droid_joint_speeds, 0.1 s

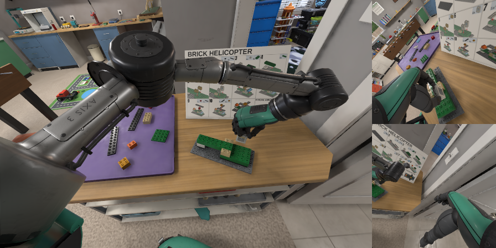R joints 76 79 -13 129 -89 107 -137, 390 -303 357, 0 0 -100, 100 -1 0, 96, tips 15 -12 123, 21 106 124, 4 106 125, -13 107 122, -28 104 102. L joints 112 -2 -106 74 89 -112 156, 507 -13 106, 0 1 -100, -10 -99 -1, 14, tips 15 -27 124, 15 -66 125, 6 -45 63, -10 -42 56, -22 -42 51. Torso joints 167. Base. Camera 180 32 460, 63 30 -71, 36 -93 -8

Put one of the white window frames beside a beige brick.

[-0.02, 0.01, 0.00, 0.00, 0.00, -0.02, 0.00, 0.00, 0.000, 0.000, 0.000, 0.000, 0.000, 0.000, 0.000, 0.000, 0.000, 0.000, 0.000, 0.000, 0.000, 0.000, 0.000, -0.10, -0.01, 0.00, -0.02, -0.07, 0.06, 0.04, 0.99, 0.000, 0.000, 0.000, 0.000, 0.000, 0.000, 0.000, 0.000, 0.000, 0.000, 0.000, 0.000, 0.000, 0.000, 0.000, 0.002, 0.000, 0.000, 0.00]
